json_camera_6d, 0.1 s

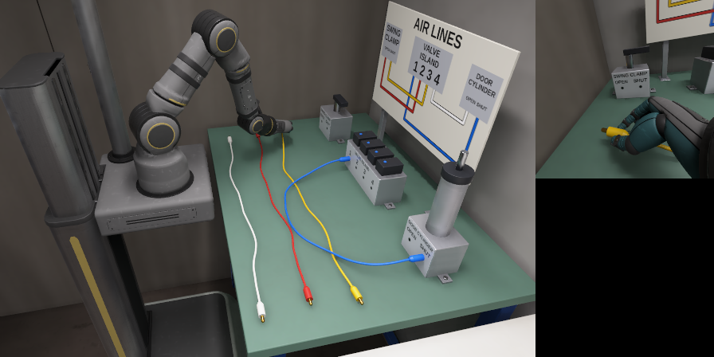R 50 -174 1317, -2 4 100, 100 3 2, 4, tips 13 27 105, 13 49 105, 6 38 53. Base. Camera 655, 0 -82 -58
{"arm": {"position": [0.050, -0.174, 1.317], "rotation": [0.031, -0.999, 0.038, 0.999, 0.032, 0.023], "gripper": 0.004, "thumb": [0.013, 0.027, 0.105], "index": [0.013, 0.049, 0.105], "middle": [0.006, 0.038, 0.053]}, "base": [0.000, 0.000, 0.000]}

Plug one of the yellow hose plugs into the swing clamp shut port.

{"arm": {"position": [0.062, -0.179, 1.310], "rotation": [0.179, -0.984, 0.007, 0.978, 0.177, -0.108], "gripper": 0.000, "thumb": [0.016, 0.039, 0.102], "index": [0.014, 0.040, 0.102], "middle": [0.006, 0.038, 0.052]}, "base": [0.000, 0.000, 0.000]}
